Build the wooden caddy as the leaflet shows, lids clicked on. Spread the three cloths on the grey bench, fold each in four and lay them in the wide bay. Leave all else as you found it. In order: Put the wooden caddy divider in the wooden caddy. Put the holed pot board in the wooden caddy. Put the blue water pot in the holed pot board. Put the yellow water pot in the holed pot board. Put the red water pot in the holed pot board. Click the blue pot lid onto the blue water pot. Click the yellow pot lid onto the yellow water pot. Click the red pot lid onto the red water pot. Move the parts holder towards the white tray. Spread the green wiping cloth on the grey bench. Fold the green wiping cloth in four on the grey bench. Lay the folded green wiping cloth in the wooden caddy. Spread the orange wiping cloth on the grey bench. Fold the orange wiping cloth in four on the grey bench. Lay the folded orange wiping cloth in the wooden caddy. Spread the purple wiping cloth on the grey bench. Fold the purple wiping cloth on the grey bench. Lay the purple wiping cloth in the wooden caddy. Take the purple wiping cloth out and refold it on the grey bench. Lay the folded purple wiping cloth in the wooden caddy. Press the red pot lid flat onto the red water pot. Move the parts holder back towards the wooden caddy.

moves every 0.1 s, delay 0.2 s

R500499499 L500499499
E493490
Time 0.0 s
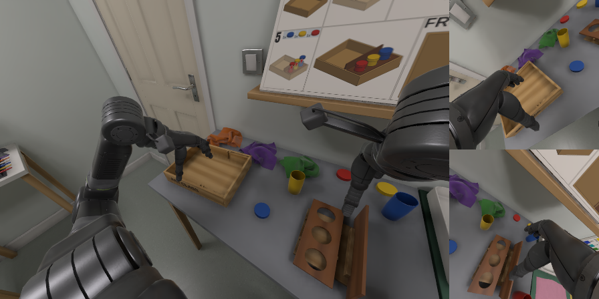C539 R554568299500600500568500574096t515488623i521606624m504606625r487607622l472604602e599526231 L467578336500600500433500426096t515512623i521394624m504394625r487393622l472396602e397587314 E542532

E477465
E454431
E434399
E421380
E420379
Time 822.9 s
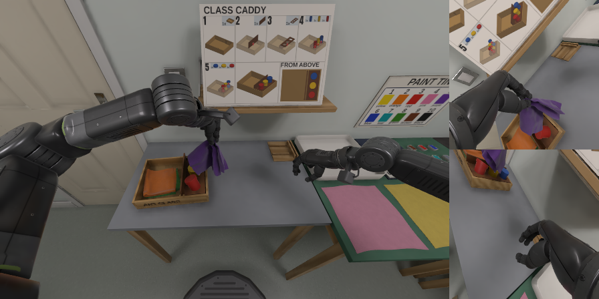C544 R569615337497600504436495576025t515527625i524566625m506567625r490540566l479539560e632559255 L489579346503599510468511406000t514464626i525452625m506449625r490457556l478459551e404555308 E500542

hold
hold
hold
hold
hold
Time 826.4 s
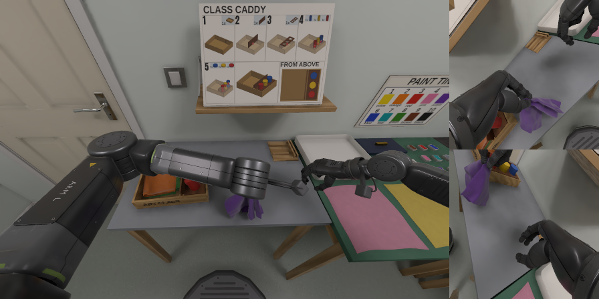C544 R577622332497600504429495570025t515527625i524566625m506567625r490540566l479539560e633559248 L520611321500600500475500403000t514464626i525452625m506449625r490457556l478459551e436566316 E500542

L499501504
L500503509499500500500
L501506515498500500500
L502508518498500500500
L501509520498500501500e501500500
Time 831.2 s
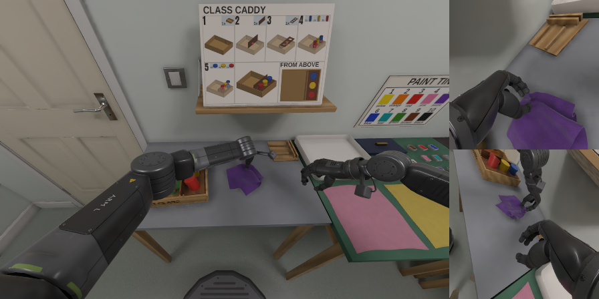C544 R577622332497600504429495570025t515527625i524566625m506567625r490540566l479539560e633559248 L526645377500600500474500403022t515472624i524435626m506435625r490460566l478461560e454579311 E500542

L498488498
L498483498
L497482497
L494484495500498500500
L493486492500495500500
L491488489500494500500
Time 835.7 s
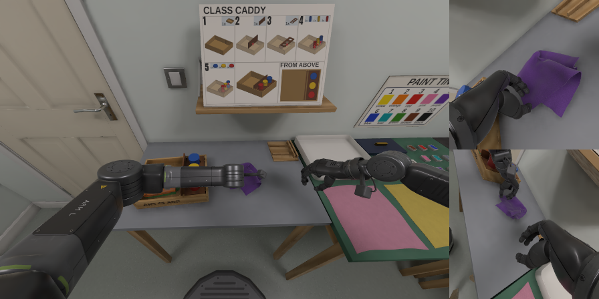C544 R577622332497600504429495570025t515527625i524566625m506567625r490540566l479539560e633559248 L507649353501600501506501400021t515472624i524436625m506435625r490460566l478461560e432585310 E500542

hold
hold
hold
Li500499500
hold
L499501498
Li500499501
Lt500499500i500499501
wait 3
L499502499500500500500
L499502499501500500500
hold
L498502499501500501500i501499500
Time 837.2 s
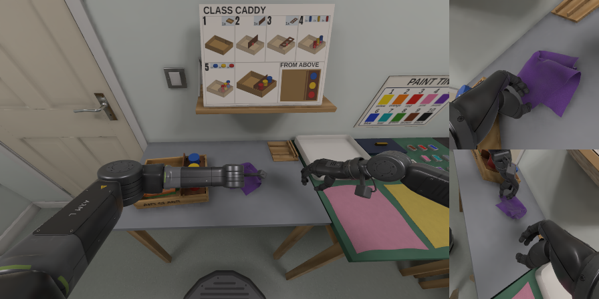C544 R577622332497600504429495570025t515527625i524566625m506567625r490540566l479539560e633559248 L507649353501600502506501400020t515471624i523435626m506435625r490460566l478461560e432585310 E500542

hold
hold
L499502499t500501500
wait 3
Lt501501500
Li500498500
hold
Li500498501
Lt500499501i500500501m500502500
Lt500496500i500504500m500505500
Li500505500
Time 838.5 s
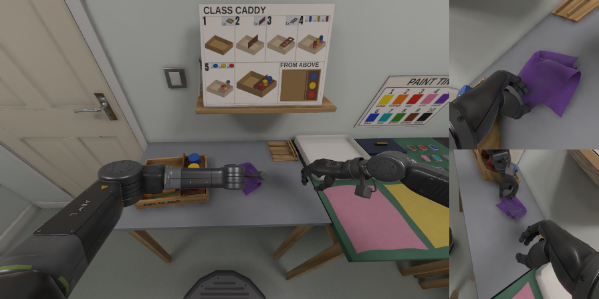C544 R577622332497600504429495570025t515527625i524566625m506567625r490540566l479539560e633559248 L507649353500600503506503400021t515471624i524435625m506435625r490460566l478461560e432585310 E500542

Lt500495500i500505500m500505500
Lt500496500i500505500m500505500
Lt500496500i500505500m500505500
Lt500496500i500505500m500505500
Lt500496500i500505500m500505500
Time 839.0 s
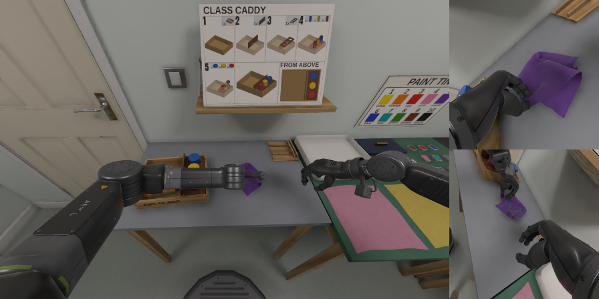C544 R577622332497600504429495570025t515527625i524566625m506567625r490540566l479539560e633559248 L507649353500600503506503400008t515465624i524442625m506443625r490460566l478461560e432585310 E500542

Lt500496500i500505500m500505500
Lt500495500i500506500m500505500
Lt500494500i500506499m500506500
L498502498i499503499m500502499
L499502498t501490497i498505498m499505497r500500499
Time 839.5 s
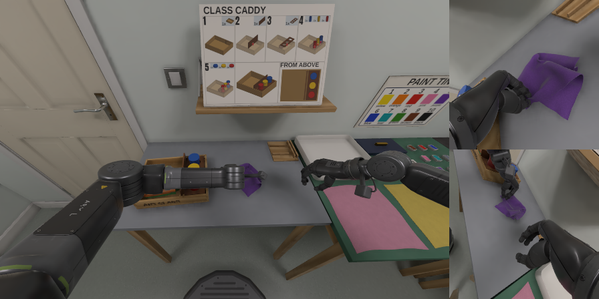C544 R577622332497600504429495570025t515527625i524566625m506567625r490540566l479539560e633559248 L507649353500600503506503400000t515463625i525448626m507448626r490460566l478461560e432585310 E500542

Lt501485495i498507498m499509496r500500497l501500497
Lt502481493i498508497m499511495
L498501499r500500497
Lr500500497l501500497
L499502499
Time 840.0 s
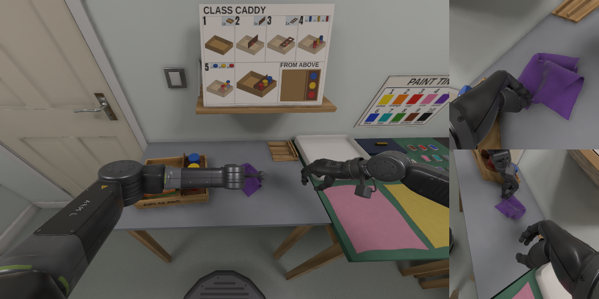C544 R577622332497600504429495570025t515527625i524566625m506567625r490540566l479539560e633559248 L507649353500600503506503400000t515462626i525451625m508449627r490460563l479461557e432585310 E500542

Lr500500497l500500498
Lr500499497l500500498
Ll500499498
Lr500499498l500499498
hold
Lr499499498l500499499
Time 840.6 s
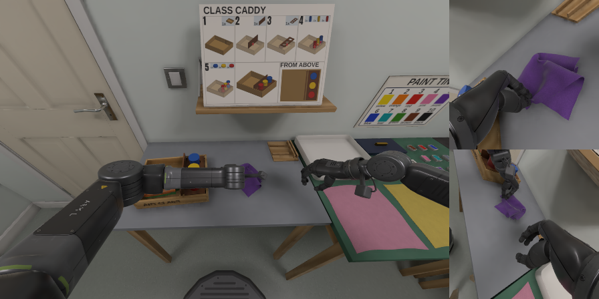C544 R577622332497600504429495570025t515527625i524566625m506567625r490540566l479539560e633559248 L507649353500600503506503400000t515462626i525451625m508449627r490459558l479460552e432585310 E500542

L499501499
Lr500499499l500499499
Lr500498499
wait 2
R494499501t500503500i500499500m500499500 L498495499
R488499502t501508498i500497499m500497499r500500499l500500499 L497488499
R481499504t500503500i500499500m500499500r499500500l499500500 L496483500500502499500
R478500504500501500500t500499500m500499500 L496483500500504499500
R476500505r500500501 L495486500500507499500
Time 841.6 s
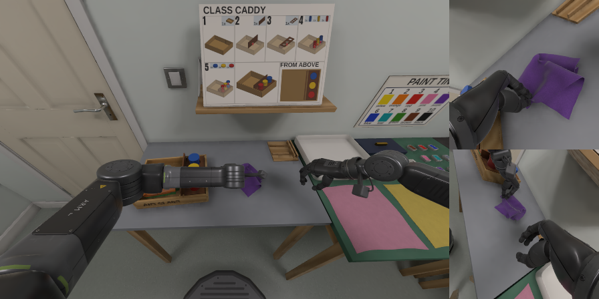C544 R575622332497600504429495570020t515530624i524565625m506566625r490540566l479539560e633559249 L507647353500600503506503400000t515462626i525451625m508449627r490457556l478459551e431584310 E500542

R476501505500501500500l501500500 L495489500500509499500
R476502505500501500500t500499500 L495492499500510499500
R476503504 L495493499500511499500
R477503504500501500500 L494493499499511499500
R478503504 L493493500499511499500e485490499
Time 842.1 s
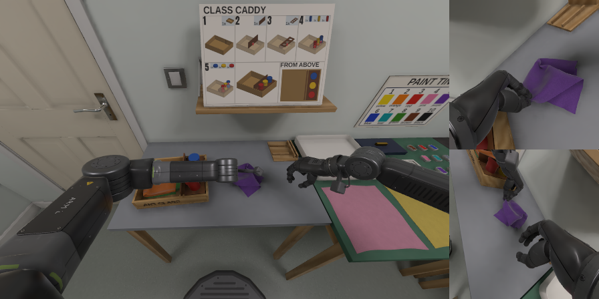C544 R564623335496600503430495572021t515529624i524565625m506565625r490540566l479539560e631562258 L505641353502600503493503400000t515462626i525451625m508449627r490457556l478459551e425581310 E500542

R478503504500501499500 L494493499500510498500e486490499
R478503504 L494494499500510498500
R477504504500501500500 L493495499500511499500
R478505504 L493495499500511499500
R479505504500501500500e491503517 L493496498500510499500
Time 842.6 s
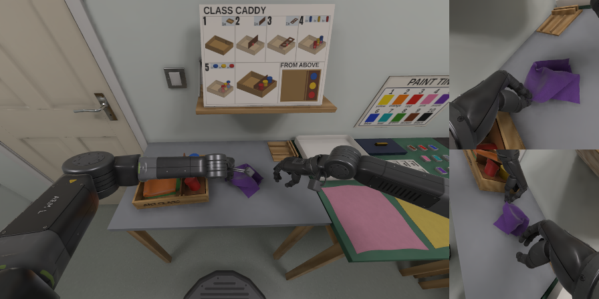C544 R553626338497600503431496572021t515529624i524565625m506565625r490540566l479539560e627566266 L503638353504600501475502403000t515462626i525451625m508449627r490457556l478459551e417577310 E500542

R479504504e490504517 L493496499500510499500
R479504504e489506516 L493497499499511499500
R479506503500501499500 L492496499499511498500
R479507504500502499500 L492497499500511498500
R479509504499502499500 L491498498500510499500
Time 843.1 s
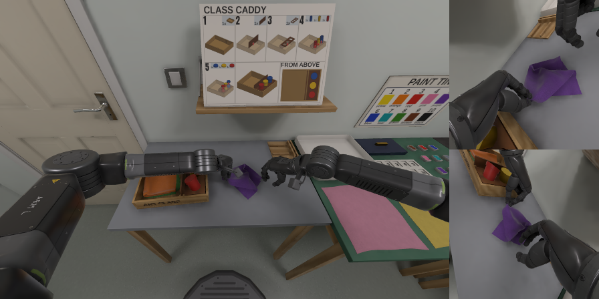C544 R542629340497600502432496573021t515529624i524565625m506565625r490540566l479539560e622569275 L500636353505600500456502410000t515462626i525451625m508449627r490457556l478459551e411574308 E500542

R480510504499502499500 L491498498500510499500
R481511503499502499500 L491498499500510499500
R485509502 L493498499500508499500
R490506501500501499500 L495499499500506499500
R495503500
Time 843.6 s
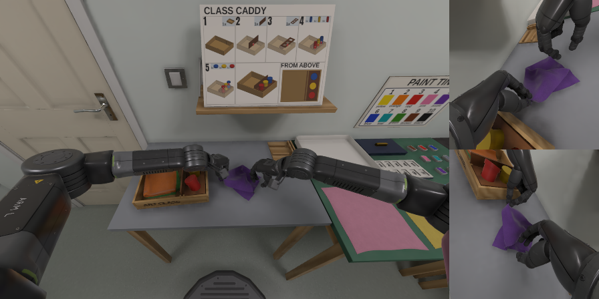C544 R532634343499600501435499576021t515529624i524565625m506565625r490540566l479539560e615574283 L496636352508600499440503420000t515462626i525451625m508449626r490457556l478459551e405571306 E500542

L499499499
hold
hold
hold
R495499495500499500500
R490500491500498500500
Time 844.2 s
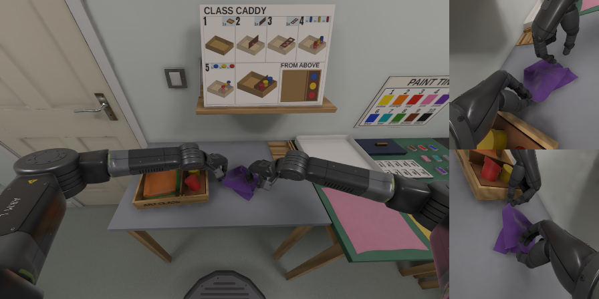C544 R530636343500600501435499576021t515529624i524565625m506565625r490540566l479539560e613576285 L495636352508600498436504423000t515462626i525451625m508449626r490457556l478459551e404570305 E500542

R486502487500497500500
R484505486500496500500
R485507488500495500500
R489509493500496500500
R493512497500497500500
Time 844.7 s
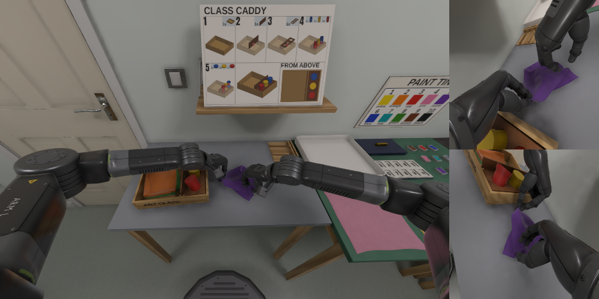C544 R524638339500600500432500573021t515529624i524565625m506565625r490540566l479539560e611578286 L495636352508600498436504423000t515462626i525451625m508449626r490457556l478459551e404570305 E500542

R496513499
R498512500
R499509501
R500505501
R500501500
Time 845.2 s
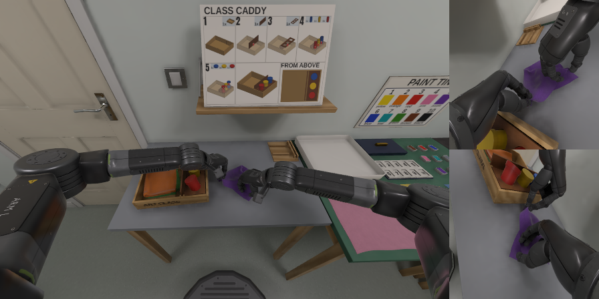C544 R521644338500600500429500571021t515529624i524565625m506565625r490540566l479539560e609581287 L495636352508600498436504423000t515462626i525451625m508449626r490457556l478459551e404570305 E500542

hold
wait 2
R499496498e501496502 L500499500
R498493497 L500499502500499500500
R497492496 L501499503500498500500
R497492495 L501498504500497500500
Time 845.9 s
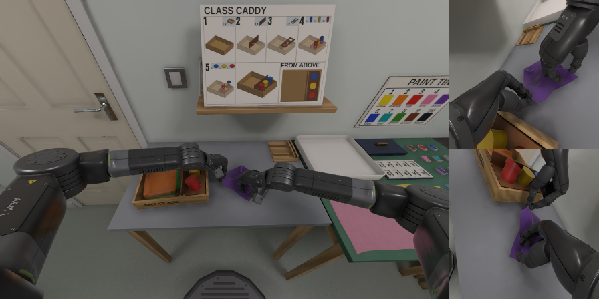C544 R521645338500600500429500571021t515529624i524565625m506565625r490540566l479539560e608581287 L495636352508600498436504423000t515462626i525451625m508449626r490457556l478459551e404570305 E500542

R496494494 L501499504500497500500
R495496493 L501499504
R493499492 L501499504500498501500
R493501491 L501499505500497501500
R494503492 L501499505501497500500
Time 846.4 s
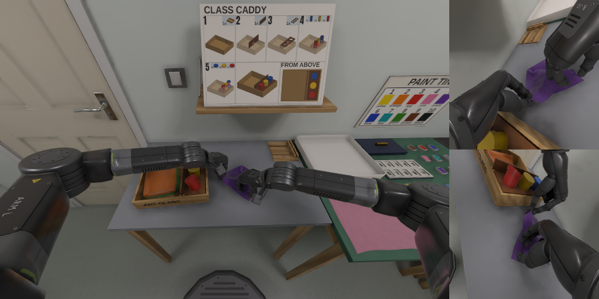C544 R519642336500600500429499571021t515529624i524565625m506565625r490540566l479539560e608580288 L495636355508600498439503421000t515462626i525451625m508449626r490457556l478459551e405570306 E500542

R497505495 L501499504501497500500
R498508498 L501499504500497500500
R499509499 L501499504500497500500
R500507500 L501499504500497500500
R501504500 L501498504e505497503
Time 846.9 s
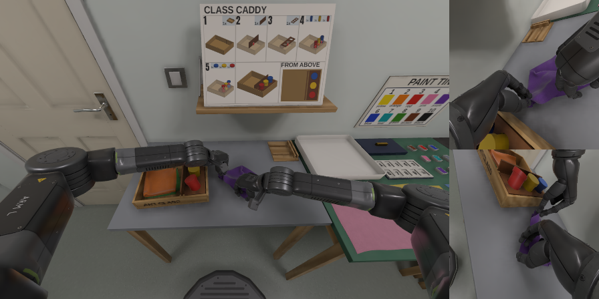C544 R517644333500600500429500571021t515529624i524565625m506565625r490540566l479539560e607583288 L496635358508600499443503418000t515462626i525451625m508449626r490457556l478459551e407571307 E500542

R502502502 L501498505500498500500
R504501504 L501499505500497500500
R506500507 L501499504500497500500
R507499508 L501499504501497500500
R506498507 L501499503
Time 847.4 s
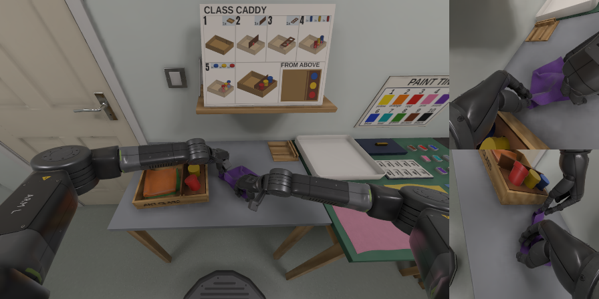C544 R518647334500600500429500570021t515529624i524565625m506565625r490540566l479539560e607584287 L496635360508600499447503415000t515462626i525451625m508449626r490457556l478459551e409571308 E500542

R505499505 L500499502500499500500
R502499503
hold
hold
hold
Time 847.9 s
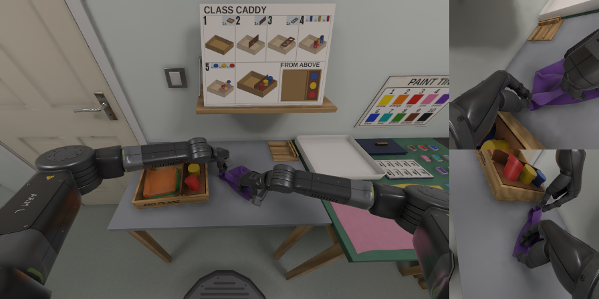C544 R521647338500600500429500571021t515529624i524565625m506565625r490540566l479539560e608582287 L497635362507600499450503414000t515462626i525451625m508449627r490457556l478459551e411571309 E500542

hold
L500499499
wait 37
R499499500501499500500
hold
hold
hold
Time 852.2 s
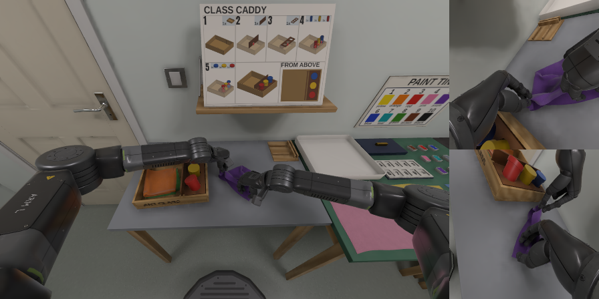C544 R521647338500600501429499570021t515529624i524565625m506565625r490540566l479539560e608582287 L497635362507600499450503414000t515462626i525451625m508449626r490457556l478459551e411571309 E500542

R499500499
R499502499
R499504500
R500504500
R500504499
R500505499
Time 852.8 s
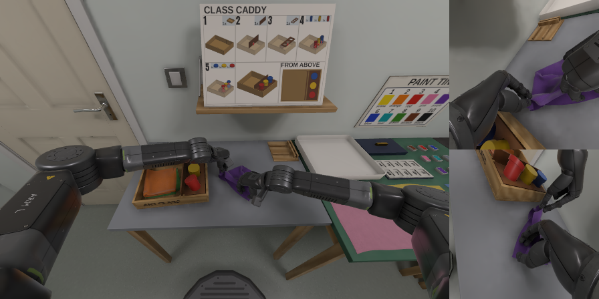C544 R521648338500600501429499570021t515529624i524565625m506565625r490540566l479539560e608583287 L497635362507600499450503414000t515462626i525451625m508449626r490457556l478459551e411571309 E500542

R500505499
R500505498
R500504498
R500503498m501501501
hold
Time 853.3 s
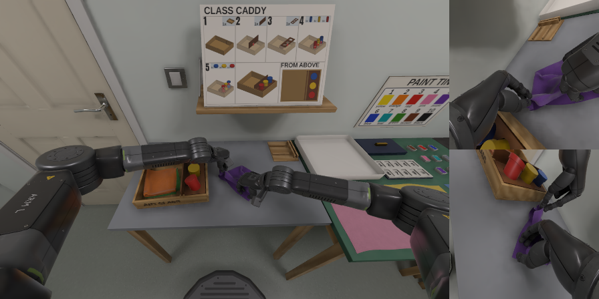C544 R521649339499600501429499570021t515528624i524565625m506564625r490540566l479539560e607584288 L497635362507600500450503414000t515462626i525451625m508449626r490457556l478459551e411571309 E500542

R500502498i500499500
Rm500502501
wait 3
Rm500503501
Ri500501500
hold
hold
Rt500503500i500497500m500498501
Rt500505500i500496500m500496500
Ri500495500m500495500
Rt500504500i500495500m500495500
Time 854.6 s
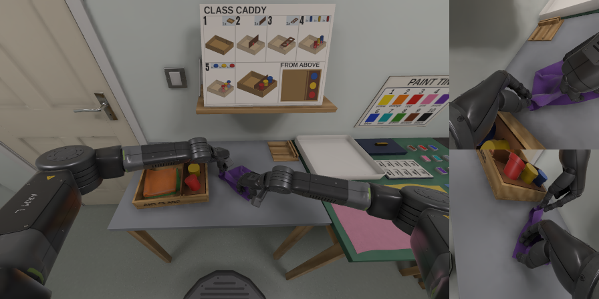C544 R521649338499600501429499570021t515529624i524565625m506565625r490540566l479539560e607584287 L497635362507600499450503414000t515462626i525451625m508449626r490457556l478459551e411571309 E500542

Rt500504500i500495500m500496500
Rt500504500i500495500m500496500
Rt500504500i500495500m500496500
Rt500504500i500494500m500496501
Rt501504500i500494500m500496501
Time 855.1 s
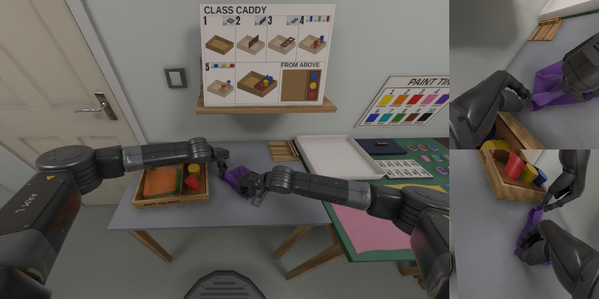C544 R520649338499600501429499570006t515536624i524557626m506557625r490540566l479539560e607584287 L497635362507600499450503414000t515462626i525451625m508449626r490457556l478459551e411571309 E500542

Rt500505500i500494499m500496500
R501502498499500500500t500505500i500495499m500495500
R501503498i499497499m500499500
Rt501508497i498495498m499496498r500500499l500500499
R501503498t502514495i498494497m499493496r500500497l500500497
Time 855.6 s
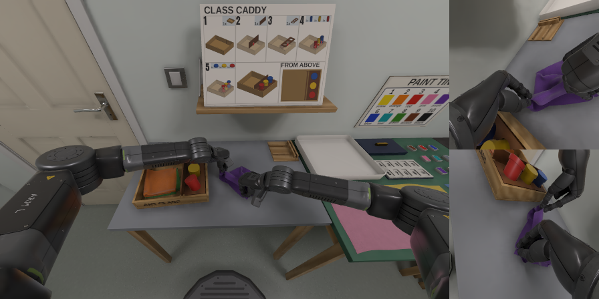C544 R520649338499600501428498570000t514539625i525550626m507552626r490540566l479539560e607583288 L497635362507600499450503414000t515462626i525451625m508449626r490457556l478459551e411571309 E500542

Rt502517494i498492497m499492496
Rr500500497l501500497
Rr500500497
Ri497495498r500500497l501501498
Rr500500497l500500498
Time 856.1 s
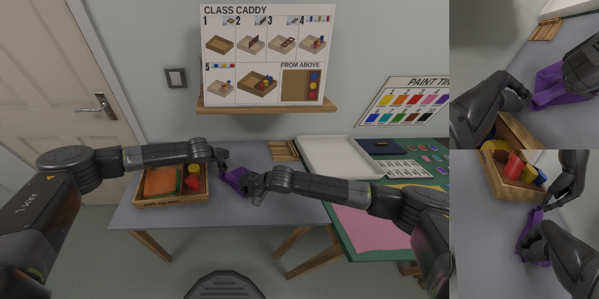C544 R520649338499600501428499570000t514539625i524547624m506551625r490540563l479539557e607583288 L497635362507600499450503414000t515462626i525451625m508449626r490457556l478459551e411571309 E500542

Rr500500497l500500498
Rl500500498
Rr500501498l500501498
hold
Rl500501499
Rr499501499l500501499
hold
Rr500501499
Rr500502499
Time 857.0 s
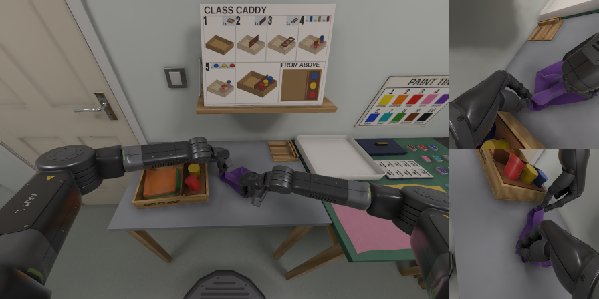C544 R520649338499600501428499570000t513540625i523547625m506551625r490541557l478541551e607583288 L497635362507600499450503414000t515462626i525451625m508449626r490457556l478459551e411571309 E500542

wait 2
R502497498500499500500 L500496498
R503492497500497500500 L500493497
R504487498500496500500 L500491496
R504484498500496499500 L500490495
R504482498499495499500 L500489495
R504481497499495499500 L499488495
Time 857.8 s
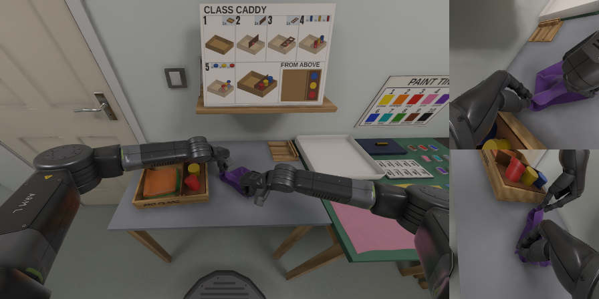C544 R521646338499600501426499567000t513540625i523547625m506551625r490543556l478541551e609581287 L497634361507600499450503414000t515462626i525451625m508449626r490457556l478459551e410570308 E500542

R506481497500494500500 L499488494500499500500
R507480498500494500500 L500487493
R510480499500493500500 L501487491500499501500
R512480500500492500500 L501486489500498501500
R514480500500491501500 L500486488501498501500e498490501
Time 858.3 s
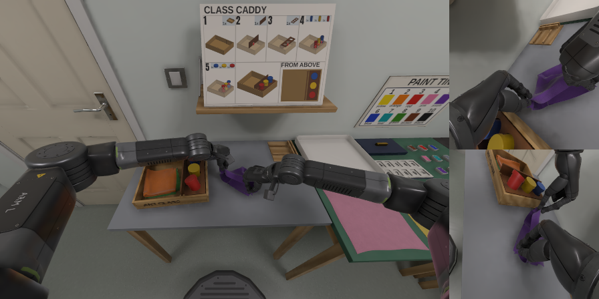C544 R524639337500600500421500561000t513540625i523547625m506551625r490543556l478541551e612575286 L497629359508600500451503413000t515462626i525451625m508449626r490457556l478459551e409568308 E500542

R514479500500491501500 L500485488501498501500
R515479500500491501500 L500485488500497502500
R515479500500490500500 L500484487500497501500
R516479500500490500500 L500485486501498501500
R516479500500490500500e506488494 L500485487501498501500
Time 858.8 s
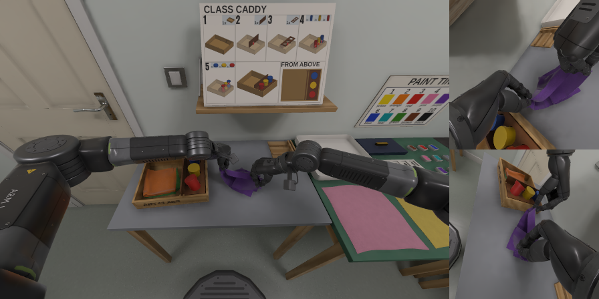C544 R532627337499600500412499547000t513540625i523547625m506551625r490543556l478541551e617568283 L498621353505600501454503411000t515462626i525451625m508449627r490457556l478459551e408563309 E500542

R516478500500490501500 L500484487501497502500
R515477500500490501500 L500483486500497502500
R515478500500490501500 L500484486500497501500
R515478500500490500500 L500484487500498501500
R514477499500491500500 L500484486501498501500
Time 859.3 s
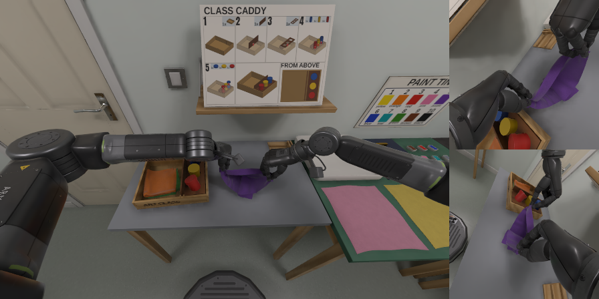C544 R540617338497600500405497530000t513540625i523547625m506551625r490543556l478541551e620564279 L498614347503600502458503409000t515462626i525451625m508449627r490457556l478459551e408560309 E500542

R512477498500491500500 L500482486501498501500
R510478495500492500500 L500480486500498501500
R507478493500494500500 L500479486500498500500
R505478492500494500500 L500478485500498500500
R505478493500494500500 L500478485500498500500e503485501
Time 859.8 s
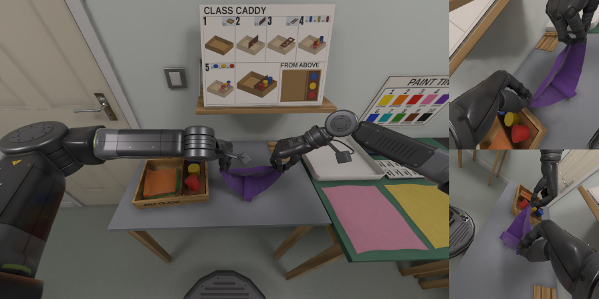C544 R547606337496600500401496514000t513540625i523547625m506552626r490543556l478541551e622561277 L498605340501600503462504408000t515462626i525450626m508449627r490457556l478459551e408555310 E500542

R505479493500495500500 L500479486e504485501
R505479493499495500500e502491498 L499479487500499500500e502486500
R505480493499495500500 L499480487500499500500
R505482494500496500500 L499482487501499500500
R504483494500496500500 L499483488500499501500
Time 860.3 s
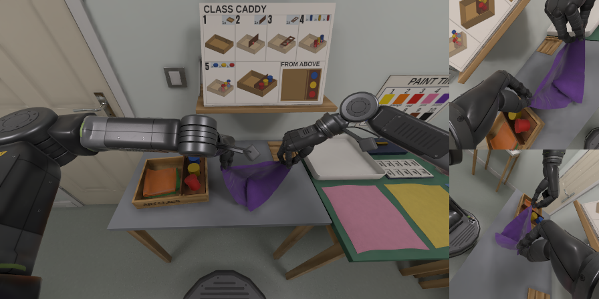C544 R549595333496600500400496505000t513541625i523547625m506553626r490543556l478541551e623557276 L499594334502600504465504407000t516462626i526449626m508449627r490457556l478459551e409548310 E500542

R504483494500496500500 L499483489500499501500
R504485495500496499500 L499484490500499500500
R504486495500497499500 L498486490500499500500
R503487496500497499500 L498488491500499500500
R503489496500498500500 L498489492
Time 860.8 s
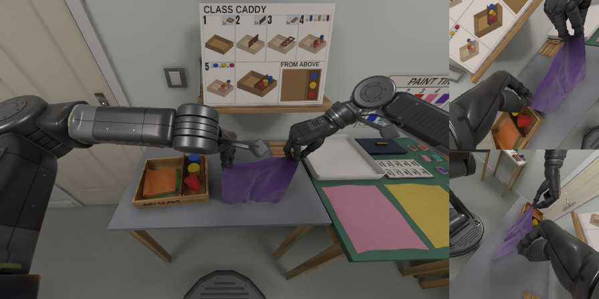C544 R552586330495600500400495495000t512542624i523547625m506555627r490543556l478541551e623555276 L500585328502600505467505406000t516462626i526449626m508449627r490457556l478459551e411543310 E500542

R502493498 L498493494
hold
hold
hold
R500500500500501499500
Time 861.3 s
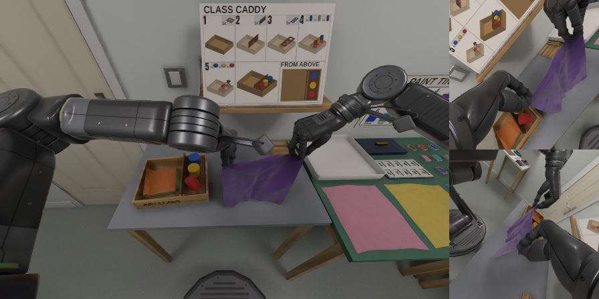C544 R553581329494600499401494491000t512543624i523547625m506556628r490543556l478541551e623554276 L500581325502600505468505405000t517462626i526448626m508450626r490457556l478459551e412540310 E500542

hold
hold
hold
hold
hold
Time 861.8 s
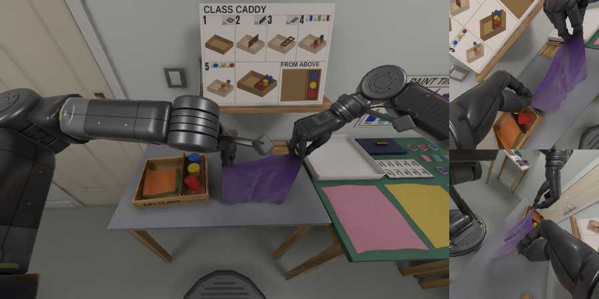C544 R552581329494600499401494490000t512543624i523547625m506556628r490543556l478541551e623554276 L500581325502600505468505405000t517462626i526448626m508450626r490457556l478459551e412540310 E500542

hold
hold
hold
hold
hold
